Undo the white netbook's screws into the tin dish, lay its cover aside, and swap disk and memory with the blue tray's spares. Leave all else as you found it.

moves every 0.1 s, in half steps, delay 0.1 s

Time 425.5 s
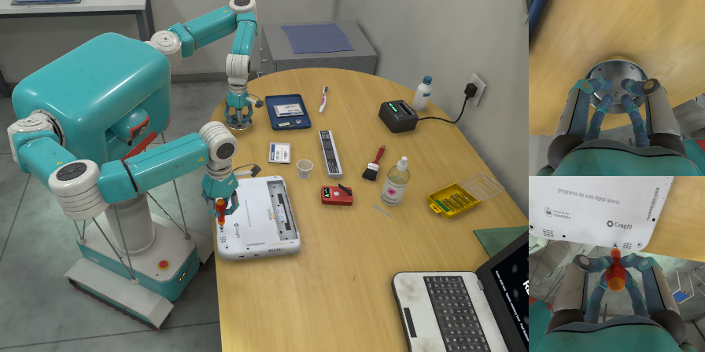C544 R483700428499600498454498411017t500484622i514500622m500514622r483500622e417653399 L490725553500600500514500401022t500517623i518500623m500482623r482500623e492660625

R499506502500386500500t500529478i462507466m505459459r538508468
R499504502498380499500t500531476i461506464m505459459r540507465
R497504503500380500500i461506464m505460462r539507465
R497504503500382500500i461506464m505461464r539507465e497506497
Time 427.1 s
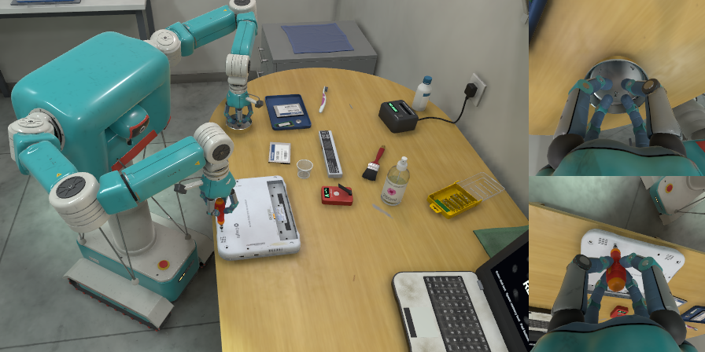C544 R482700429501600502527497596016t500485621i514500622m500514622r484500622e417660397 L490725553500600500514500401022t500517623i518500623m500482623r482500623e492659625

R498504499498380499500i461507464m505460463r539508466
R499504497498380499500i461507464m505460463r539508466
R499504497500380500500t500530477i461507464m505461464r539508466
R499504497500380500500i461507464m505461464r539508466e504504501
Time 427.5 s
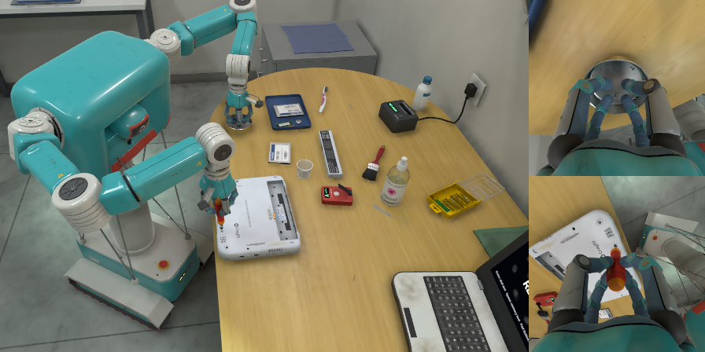C544 R482700428499600502444498583016t500485621i514500622m500514622r484500622e417662397 L490725553500600500514500401022t500517623i518500623m500482623r482500623e493659625

R500504500500380500500i461507465m505461464r539508466
R500504500500384500500i461507465m505460464r539508466
R500504500500420500500i461507464m505460463r539508466
R498504499500464500500i461507464m505461464r539508466
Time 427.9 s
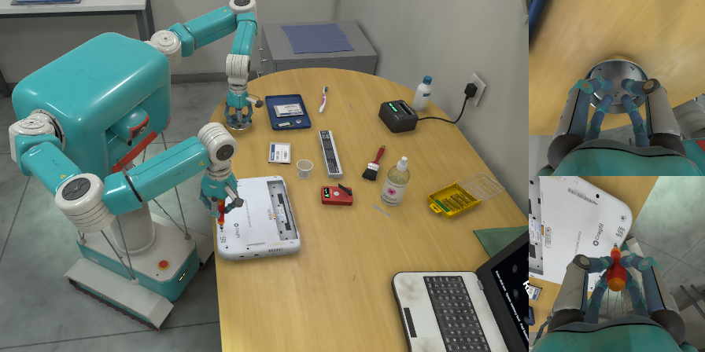C544 R482701428498600501401498512016t500485621i514500622m500514622r484500622e418662398 L490725553500600500514500401022t500517623i518500623m500482623r482500623e492660625

Ri461507464m505461464r539508466
Ri461507464m505460463r539508466
Ri461507464m505460463r539508466
R497500501i461507464m505461463r539508466
R497496501500502500500i461507464m505461464r539508466
R497494501500538500500i461507464m505460463r539508466
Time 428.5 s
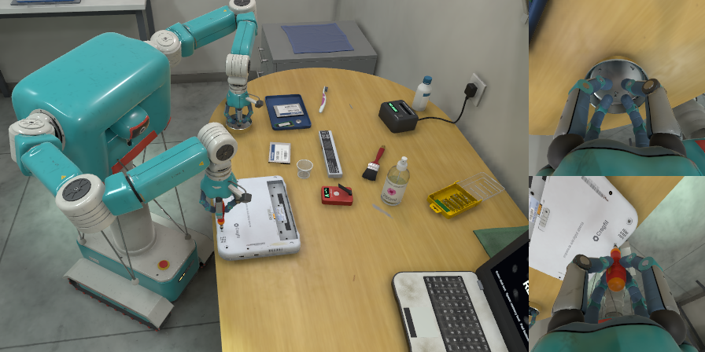C544 R482700428498600500400498496016t500485621i514500622m500514622r484500622e419663398 L490725553500600500514500401022t500517623i518500623m500482623r482500623e492660625

R497494501500584500500i461507464m505460462r539508465e498488499
R497494503499610502500t500527481i465508471m506463469r536509472
R497494503500616500500t500525483i467508474m506466473r533509475
R497498501500618500500t500528480i464508469m505462466r537509471
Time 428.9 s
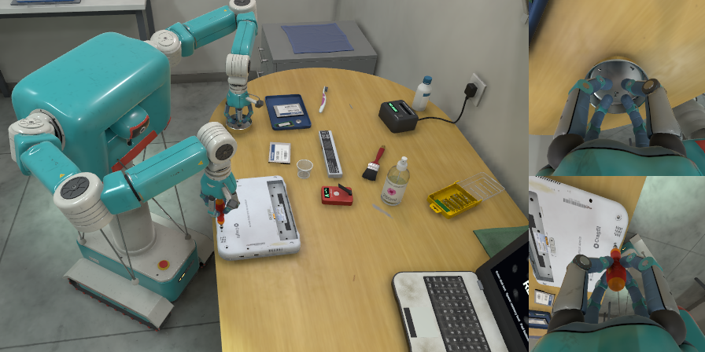C544 R482700428498600501411498546016t500484621i514500622m500514622r484500622e418661398 L490725553500600500514500401022t500517623i518500623m500482623r482500623e492660625

R497498501500618500500t500530477i461507464m504458457r539508466
R499496504499618502500i461507464m504458458r539508466e494490498
R500496504502618501500i461507464m505460463r539508466
R501496503500618500500i461507464m505461465r539508466
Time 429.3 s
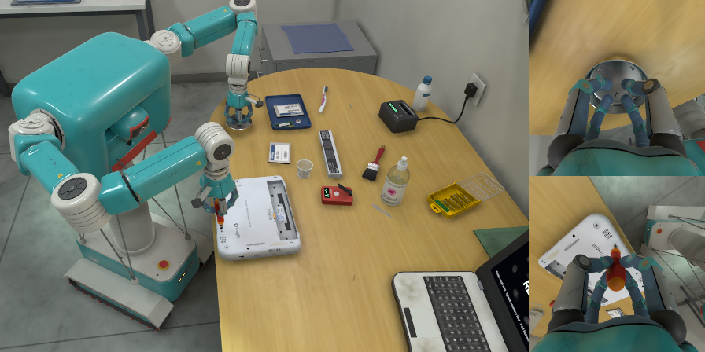C544 R481700428500600502478498597016t500484621i514500622m500514622r484500622e417660397 L490725553500600500514500401022t500517623i518500623m500482623r482500623e492660625

R499496502500618500500i461507464m505461464r539508466
R499496502500618500500i461507464m505460462r539508466e496490499
R499498502501618503500i461507464m505460462r539508466
R502498501501618503500i461507464m505460462r539508466
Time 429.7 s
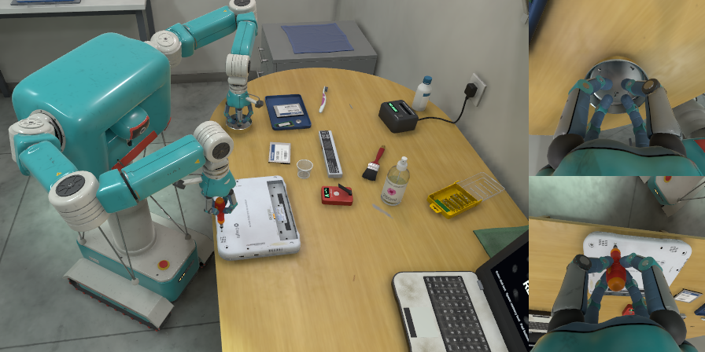C544 R482700429502600502560498580016t500484621i514500622m500514622r484500622e416659397 L490725553500600500514500401022t500517623i518500623m500482623r482500623e492660625

R502496501500616500500i461507464m505460463r539508466
R500496500500618500500i461507464m505460463r539508466e500488500
R500496500500618500500i461507464m505460463r539508466
R500496500500618500500i461507464m505460462r539508466
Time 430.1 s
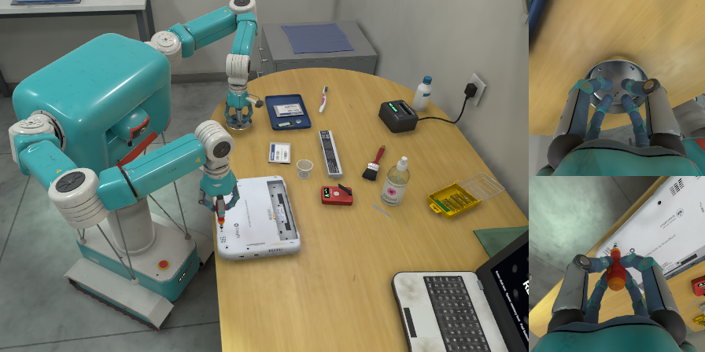C544 R482700429502600500600498505016t500484621i514500622m500514622r484500622e417657397 L490725553500600500514500401022t500517623i518500623m500482623r482500623e492660625

R500498500499618502500i461507464m505460462r539508466e504492506
R501496498500616500500i461507464m505460462r539508465
R500496500500618500500i461507464m505460463r539508466e502488505
R498498499500618500500i461507464m505460463r539508466
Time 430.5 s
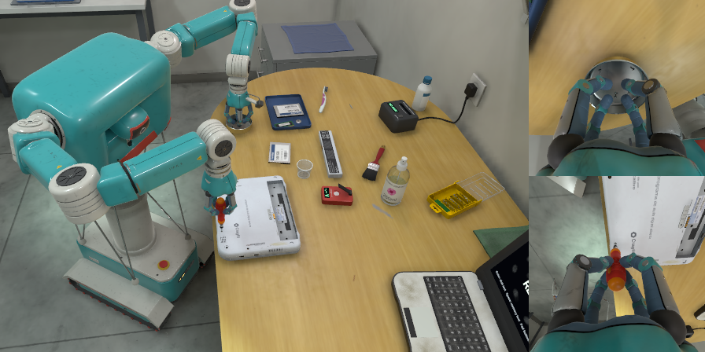C544 R483700428501600498568498427016t500484621i514500622m500514622r484500622e417655398 L490725553500600500514500401022t500517623i518500623m500482623r482500623e492660625

R498498499500618500500i461507464m505460462r539508465
R496496499500618500500i461507464m505460462r539508465e499492502
R497496497500616500500i461507464m505460462r539508465
R498496499500578500500i461507464m505460463r539508466
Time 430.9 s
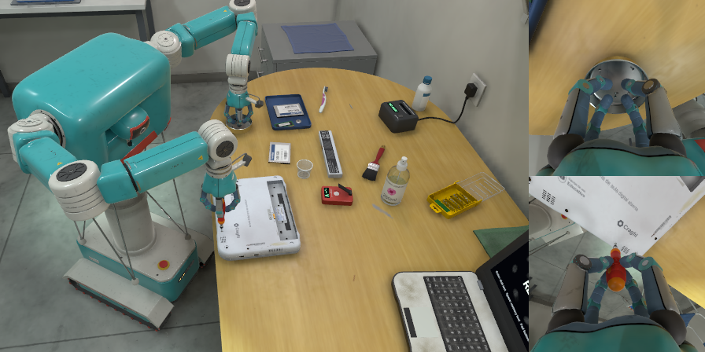C544 R483700428499600498487498401016t500484621i514500622m500514622r484500622e417653399 L490725553500600500514500401022t500517623i518500623m500482623r482500623e492660625

R500498500500532500500i461507464m505460463r539508466
R499496502500506500500t500526481i465508471m506463469r536509472
R497496501t500523485i470509478m507469476r530510479
Ri470509478m506467474r530510479
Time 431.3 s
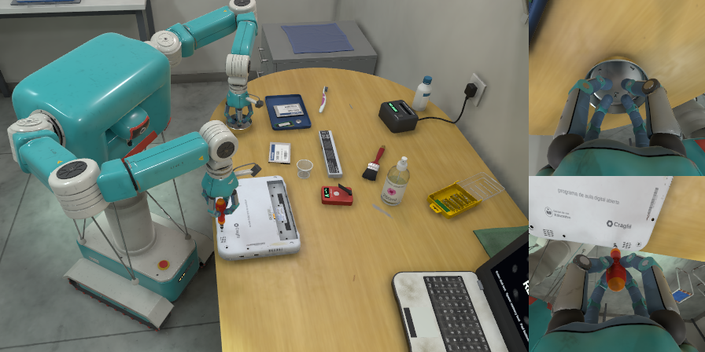C544 R483700427499600498454498411017t500484621i514500622m500514622r484500622e417653399 L490725553500600500514500401022t500517623i518500623m500482623r482500623e492660625

Ri470509478m506465471r530510479
R497498501i470509478m506464471r530510479
R497500501i470509478m506465471r530510479
R497500501i470508478m506465471r530510479
R499502502i470508478m506465471r530510479
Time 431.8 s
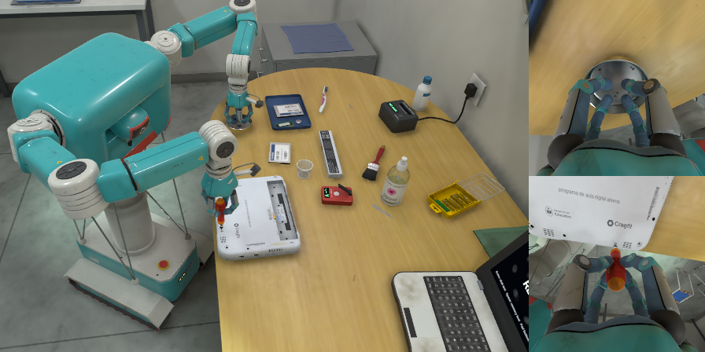C544 R482700428499600498454498411017t500484622i514500622m500514622r484500622e417653399 L490725553500600500514500401022t500517623i518500623m500482623r482500623e492660625

R499506502500498500500i470508478m506465471r530510479
R499506502500462500500t500525484i468508476m506463469r532509478e500500500
R499504502500414500500t500527481i465507471m505461464r535509473
R499504502500388500500t500529478i462507466m505459459r538508468
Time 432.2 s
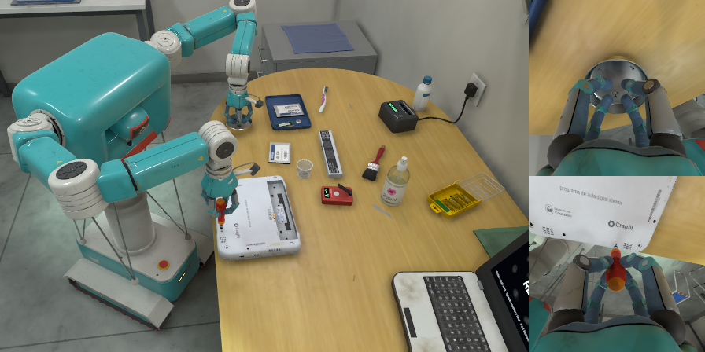C544 R483700428499600498463498407017t500484622i514500622m500514622r484500622e417653399 L490725553500600500514500401022t500517623i518500623m500482623r482500623e492660625

R499506502500382500500t500531476i461506464m504459459r539507466
R497504501500380500500i461506464m505460462r539507466
R497504503500380500500i461506464m505461465r539507466e499506497
R497504503500380500500i461506464m505461464r539507466
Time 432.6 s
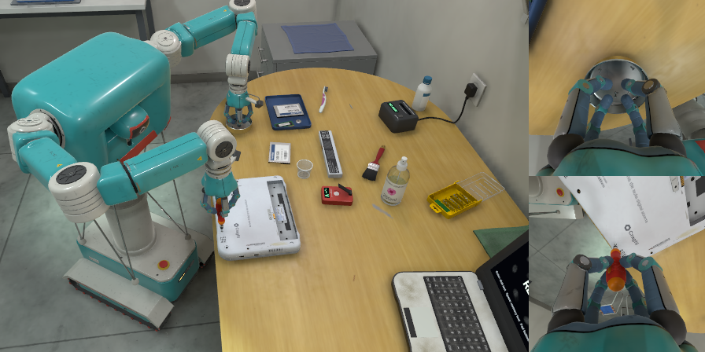C544 R483700428501600498545498411016t500484622i514500622m500514622r484500622e417655398 L490725553500600500514500401022t500517623i518500623m500482623r482500623e492660625

R497504503500380500500i461507464m505460463r539507466
R497504501500378500500i461507464m505460463r539507466
R497504501500380500500i461507464m505460463r539508466
R496504500500380500500t500530476i461507464m505460463r539508466e496510494
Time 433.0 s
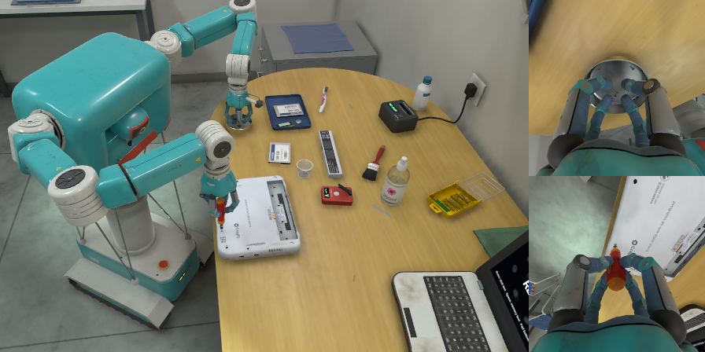C544 R483700429502600499597498477016t500484622i514500622m500514622r484500622e417657398 L490725553500600500514500401022t500517623i518500623m500482623r482500623e492660625

R496504500500380500500i461507464m505460463r539508466
R496504500500380500500i461507464m505461463r539508466
R496504500500380500500i461507464m505461464r539508466
R496504500500380500500i461507464m505461463r539508465e499510497
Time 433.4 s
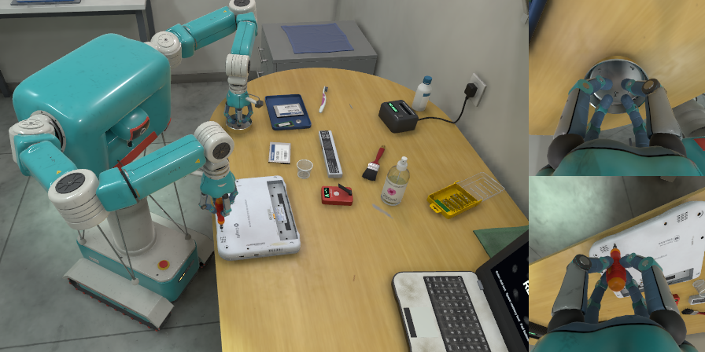C544 R482700429502600501580498559016t500484621i514500622m500514622r484500622e417659397 L490725553500600500514500401022t500517623i518500623m500482623r482500623e492660625

R496504499500380500500i461507464m505460463r539508466
R496504499500380500500i461507464m505460463r539508466
R498504499500378500500i461507464m505461464r539508466e500508500
R498504499500380500500i461507464m505461463r539508466
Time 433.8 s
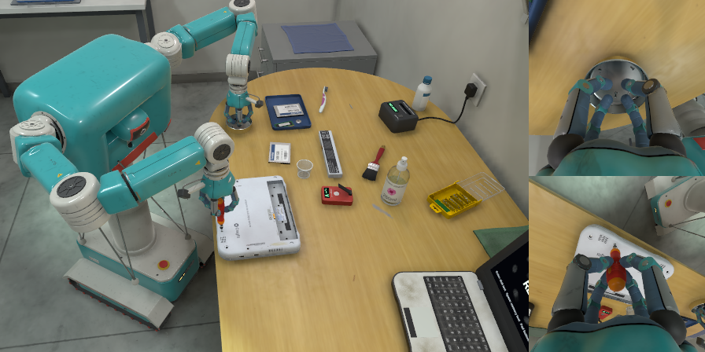C544 R482700429500600502506498600016t500485621i514500622m500514622r484500622e417661397 L490725553500600500514500401022t500517623i518500623m500482623r482500623e492661625

R498504499500380500500t500530477i461507464m505460463r539508466
R499504497500380500500i461507464m505460463r539508466e502510501
R499504497500380500500i461507464m505460463r539508466
R500504500500380500500i461507465m505461464r539508466
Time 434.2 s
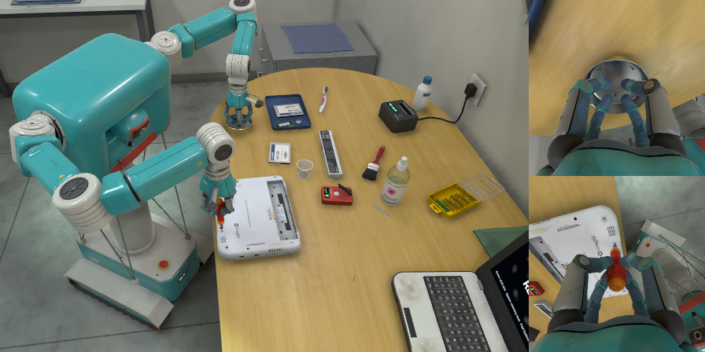C544 R482700428499600502427498569016t500485621i514500622m500514622r484500622e418661397 L490725553500600500514500401022t500517623i518500623m500482623r482500623e492660625

R500504500500382500500i461507464m505461463r539508466e505502504
R500504500500420500500i461507464m505460463r539508466
R498504499500464500500i461507464m505460463r539508466
Ri461507464m505461463r539508466
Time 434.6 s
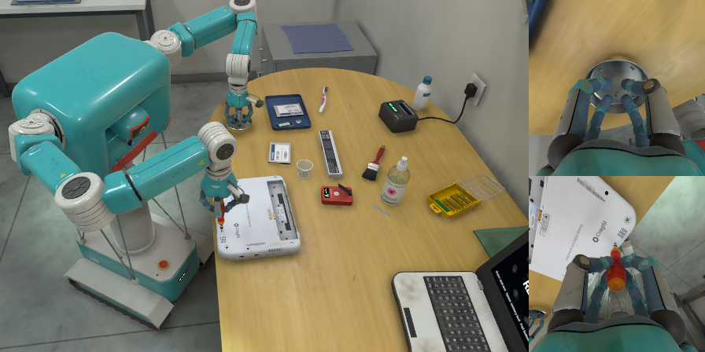C544 R482700428498600500400498500016t500485621i514500622m500514622r484500622e418661398 L490725553500600500514500401022t500517623i518500623m500482623r482500623e492660625

Ri461507464m505461464r539508466
Ri461507464m505461463r539508466
R497500501i461507464m505460463r539508466
R497496501500502500500i461507464m505460463r539508466
R497494501500538500500i461507464m505460463r539508466
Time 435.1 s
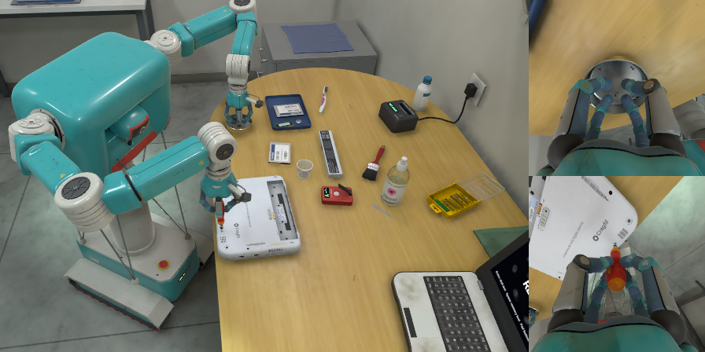C544 R482700428498600500400498496016t500485621i514500622m500514622r484500622e418662398 L490725553500600500514500401022t500517623i518500623m500482623r482500623e492660625

R497494503500584500500i461507464m505460463r539508466
R497494503502610501500t500526481i465508471m506464469r536509472
R499496502502618501500t500525483i467508474m506466473r533509475e498492499
R499496502499618502500t500527480i464508469m505461465r537509471
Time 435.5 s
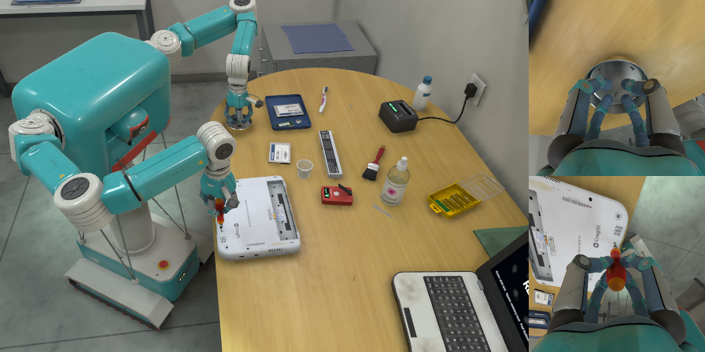C544 R481700428498600502411498546016t500484621i514500622m500514622r484500622e418662398 L490725553500600500514500401022t500517623i518500623m500482623r482500623e492660625

R497496503499618502500t500530477i461507464m504458456r539508466
R497500503500618500500i461507464m504458458r539508466
R499496502500618500500i461507464m505461463r539508466e493494495
R501496503500618500500i461507464m505462466r539508466
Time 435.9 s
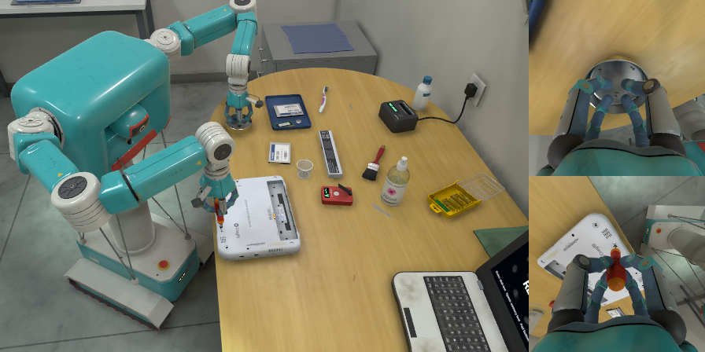C544 R481700429500600502478498598016t500484621i514500622m500514622r484500622e417661397 L490725553500600500514500401022t500517623i518500623m500482623r482500623e493659625

R501496503499618502500i461507464m505461464r539508466
R501494503499616502500i461507464m505460462r539508466e497486501
R499498502500618500500i461507464m505460461r539508465
R499496502500618500500i461507464m505460462r539508465
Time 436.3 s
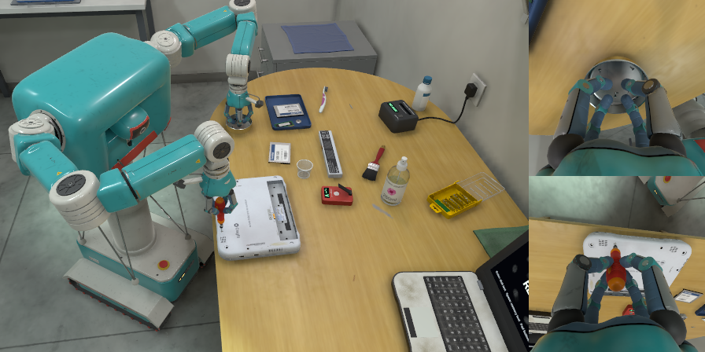C544 R482700429501600501560498580016t500484621i514500622m500514622r484500622e417658397 L490725553500600500514500401022t500517623i518500623m500482623r482500623e492660625

R500496500500618500500i461507464m505461463r539508466
R502496501500618500500i461507464m505461463r539508466e499488504
R502498501502616501500i461507464m505460463r539508466
R501498498502618501500i461507464m505460462r539508466
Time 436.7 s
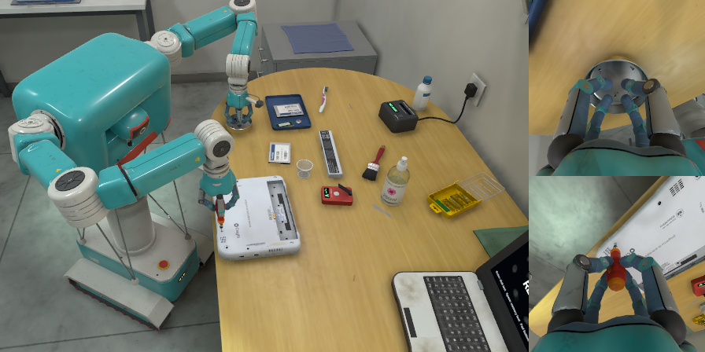C544 R482700429502600500600498505016t500484621i514500622m500514622r484500622e417657398 L490725553500600500514500401022t500517623i518500623m500482623r482500623e492660625

R501498498500618500500i461507464m505460462r539508465
R498496499499618502500i461507464m505460463r539508466e499486504
R498496499499618502500i461507464m505460463r539508466
R499496497500618500500i461507464m505460463r539508466
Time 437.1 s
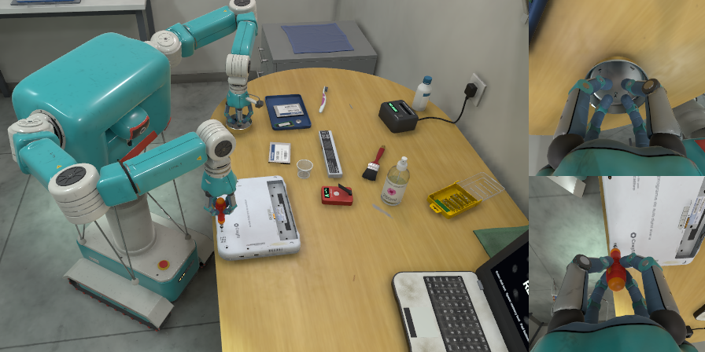C544 R483700428501600498568498427016t500484621i514500622m500514622r484500622e417654398 L490725553500600500514500401022t500517623i518500623m500482623r482500623e492660625

R498498499500618500500i461507464m505460462r539508465
R498496499500618500500i461507464m505460462r539508465e500486504
R498496499500614500500i461507464m505460462r539508465
R496496499500578500500i461507464m505460463r539508466
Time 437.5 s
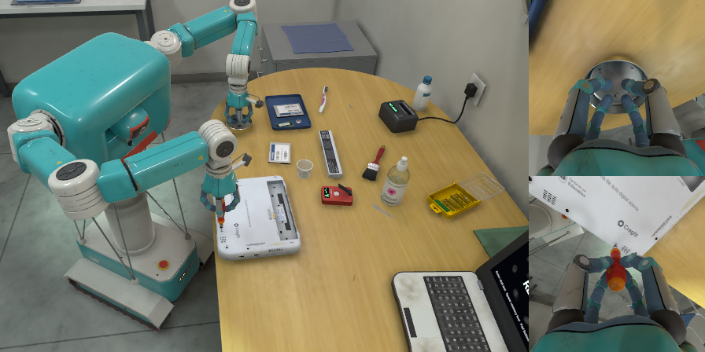C544 R483700428499600498487498401016t500484621i514500622m500514622r484500622e417652399 L490725553500600500514500401022t500517623i518500623m500482623r482500623e492660625

R496498499500534500500i461507464m505460463r539508466
Rt500526482i465508471m506464469r536509472
R499496502t500523486i470509478m507469477r530510480
Ri470509478m506467474r530510479
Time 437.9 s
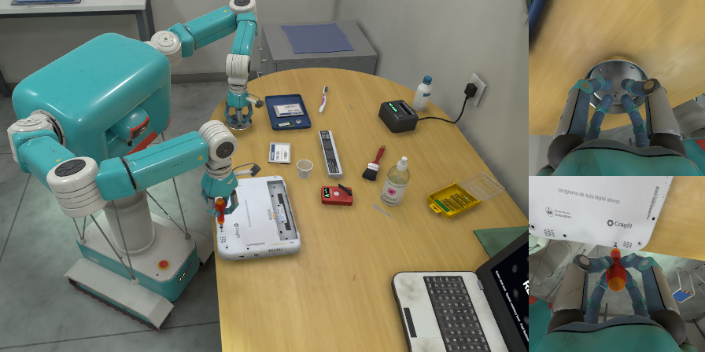C544 R482700428499600498453498412016t500484621i514500622m500514622r484500622e417651399 L490725553500600500514500401022t500517623i518500623m500482623r482500623e492660625

R500498500i470509478m506464470r530510479
R500500500t500523485i470509478m506464470r530510479
R498504499i470509478m506465471r530510479
R497506501500496500500i470509478m506465471r530510479
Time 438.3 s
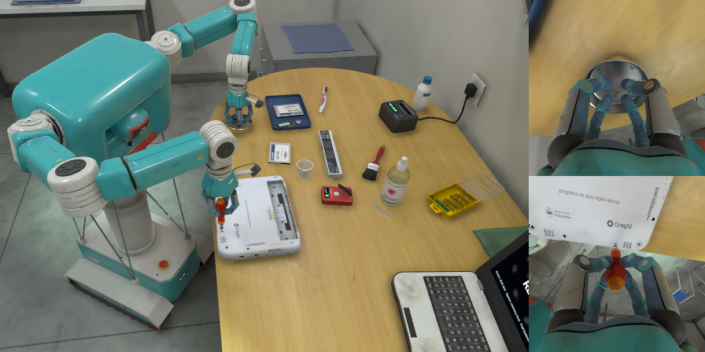C544 R483700428499600498454498411017t500484622i514500622m500514622r483500622e417652399 L490725553500600500514500401022t500517623i518500623m500482623r482500623e492660625

R499506502500460500500t500525483i468508476m506463468r532509477
R499506502500414500500t500527480i465508471m505461463r535508472
R499506502500390500500t500530477i462507466m504459458r538508468
R499504502498382499500t500531476i461506464m505459459r539507465e499506497
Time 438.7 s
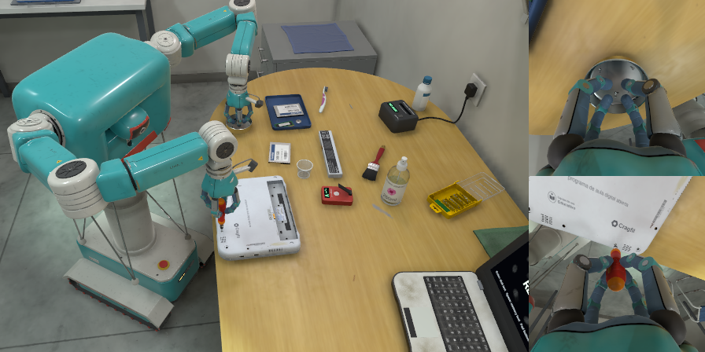C544 R483700428500600498482498402017t500484622i514500622m500514622r484500622e417653399 L490725553500600500514500401022t500517623i518500623m500482623r482500623e492660625

R499504502498380499500i461506464m505461464r539507466
R497504501500380500500i461506464m505462465r539507466
R497504501500380500500i461507464m505461464r539507466
R497504501500380500500i461507464m505460463r539507466
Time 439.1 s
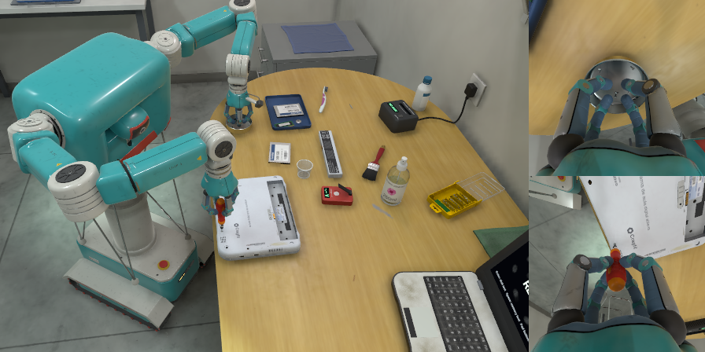C544 R483700428502600498563498422016t500484622i514500622m500514622r484500622e417655398 L490725553500600500514500401022t500517623i518500623m500482623r482500623e492660625

R497504503498380499500i461507464m505460463r539507466e499508497
R495504502498380499500i461507464m505461463r539507466
R496504500500380500500t500530476i461507464m505461464r539508466
R496504500500380500500i461507464m505461464r539508466
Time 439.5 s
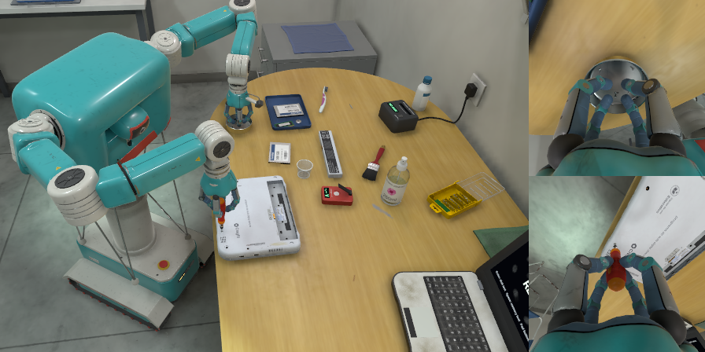C544 R482700429503600499600497498016t500484622i514500622m500514622r484500622e416656398 L490725553500600500514500401022t500517623i518500623m500482623r482500623e492660625

R497504501500380500500i461507464m505461463r539508466e499510497
R496504500500380500500i461507465m505461464r539508466
R496504499500380500500i461507464m505461464r539508466
R496504499500380500500i461507464m505461464r539508466
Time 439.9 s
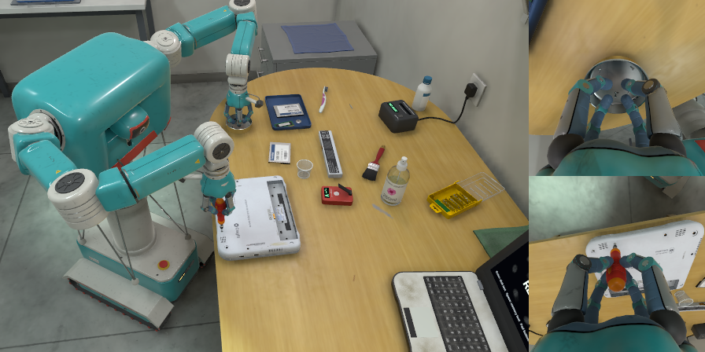C544 R482700429502600502565497576016t500485621i514500622m500514622r484500622e416658397 L490725553500600500514500401022t500517623i518500623m500482623r482500623e492660625

R496504499498380499500i461507465m505461464r539508466e504506501
R498504499498380499500i461507465m505461464r539508466
R498504499500380500500t500530477i461507464m505461464r539508466
R498504499500380500500i461507464m505461464r539508466
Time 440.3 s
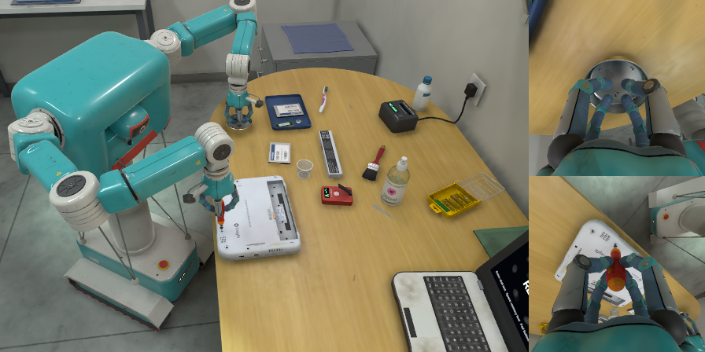C544 R482700428500600502484498599016t500485621i514500622m500514622r484500622e417660397 L490725553500600500514500401022t500517623i518500623m500482623r482500623e492659625

R499504497500380500500i461507465m505461464r539508466
R499504497500380500500i461507465m505461464r539508466e502506501
R500504500500380500500i461507464m505461464r539508466
R500504500500384500500i461507464m505461464r539508466
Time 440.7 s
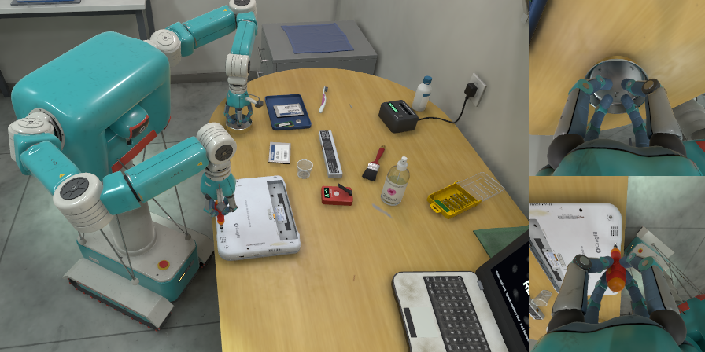C544 R482700428498600501414498551016t500485621i514500622m500514622r484500622e418661398 L490725553500600500514500401022t500517623i518500623m500482623r482500623e492660625

R500504500500418500500i461507465m505461464r539508466
R498504499500464500500i461507465m505461464r539508466
Ri461507464m505461464r539508466
Ri461507464m505461464r539508466
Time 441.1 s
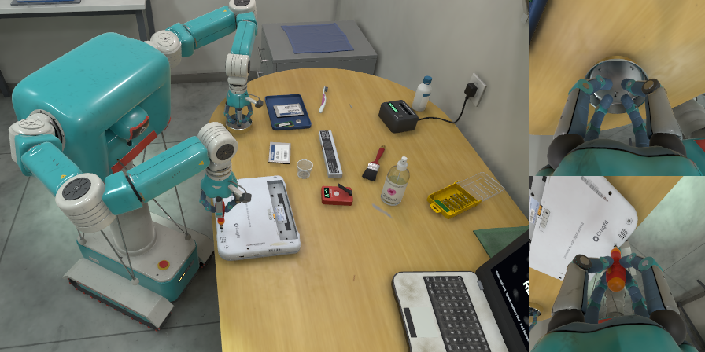C544 R482700428498600500400498497016t500485621i514500622m500514622r484500622e419662398 L490725553500600500514500401022t500517623i518500623m500482623r482500623e492660625

Ri461507464m505461464r539508466
R497500501i461507464m505461464r539508466
R497496501500502500500i461507464m505461463r539508465
R497494501500538500500i461507464m505460463r539508466e498492499
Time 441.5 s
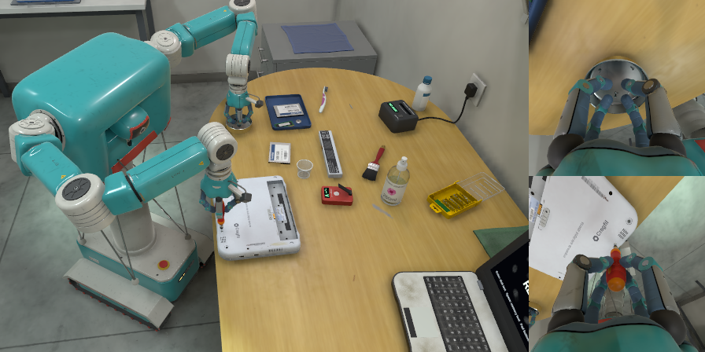C544 R482700428498600500400498496016t500484621i514500622m500514622r484500622e419662398 L490725553500600500514500401022t500517623i518500623m500482623r482500623e492660625

R497494503500584500500i461507464m505460463r539508466
R497494503500610500500t500527481i465508471m506464470r536509472
R497496503500618500500t500525483i467508474m506466473r533509475e498492499
R499496502501618503500t500528480i464508469m505462466r537509471
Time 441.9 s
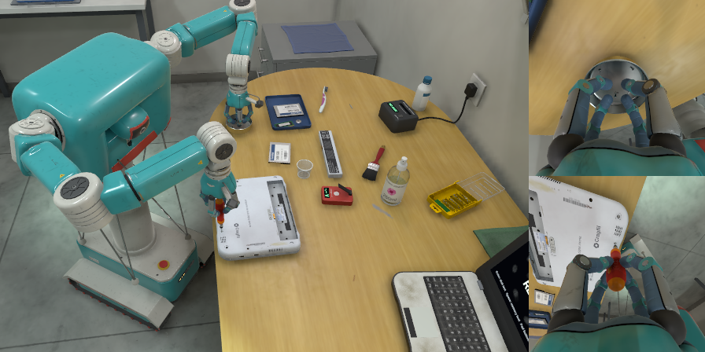C544 R482700428498600501411498546016t500484621i514500622m500514622r484500622e418661398 L490725553500600500514500401022t500517623i518500623m500482623r482500623e492660625

R499496502502618501500t500530477i461507464m504458457r539508466
R499500502500618500500i461507464m504458458r539508466e495494496
R499496502499618502500i461507464m505461463r539508466
R499496504499618502500i461507465m505462466r539508466
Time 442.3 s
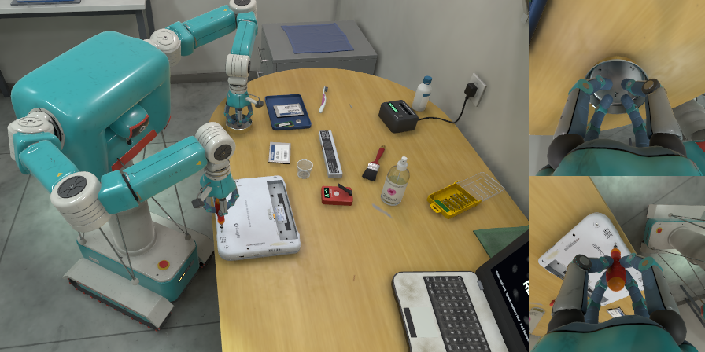C544 R482700428500600502478498598016t500484622i514500622m500514622r484500622e417660397 L490725553500600500514500401022t500517623i518500623m500482623r482500623e492660625

R500494504500618500500i461507464m505461464r539508466
R499498502500618500500i461507464m505460462r539508466e496490499
R500498500500618500500i461507464m505460462r539508466
R502496501500618500500i461507464m505460463r539508466
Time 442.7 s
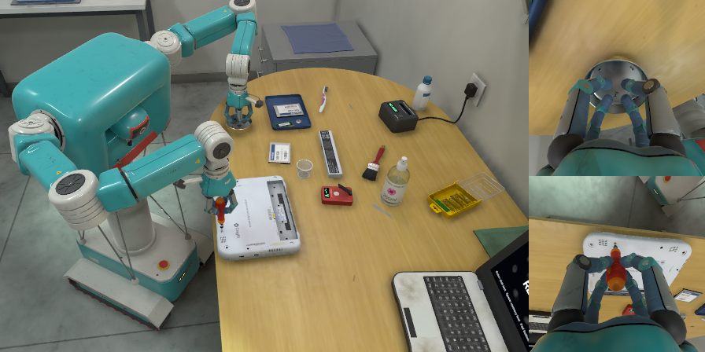C544 R482700429502600502561498580016t500484621i514500622m500514622r484500622e416658397 L490725553500600500514500401022t500517623i518500623m500482623r482500623e492660625

R502496501500618500500i461507464m505461463r539508466
R500496500502616501500i461507464m505461463r539508466e502486505
R500496500502618501500i461507464m505460463r539508466
R500496500500618500500i461507464m505460463r539508466
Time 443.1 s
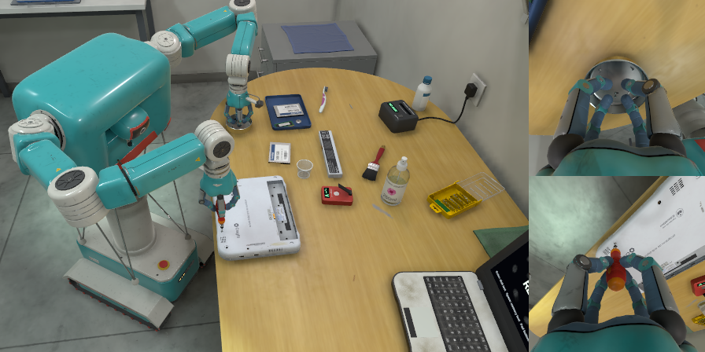C544 R483700429502600500600498505016t500484621i514500622m500514622r484500622e416656398 L490725553500600500514500401022t500517623i518500623m500482623r482500623e492660625

R500498500499618502500i461507464m505460463r539508466
R501496498499618502500i461507464m505460463r539508466
R499496497500618500500i461507464m505460463r539508466e500484504
R498498499500618500500i461507464m505460463r539508466
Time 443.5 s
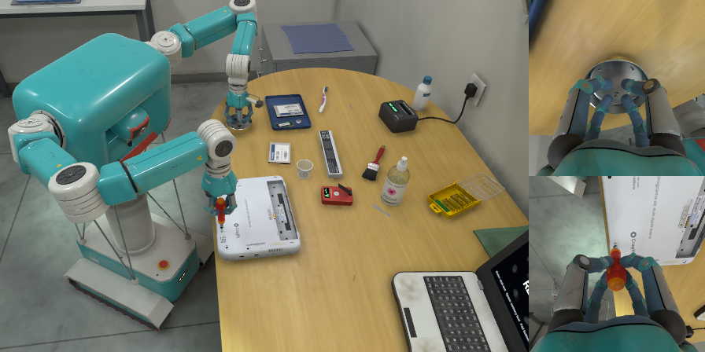C544 R483700428501600498568498426016t500484621i514500622m500514622r484500622e417655399 L490725553500600500514500401022t500517623i518500623m500482623r482500623e492660625

R498496499500618500500i461507464m505460463r539508466
R498498499500618500500i461507464m505460463r539508466
R496496499500616500500i461507464m505460463r539508466
R496496499500578500500i461507464m505460463r539508466
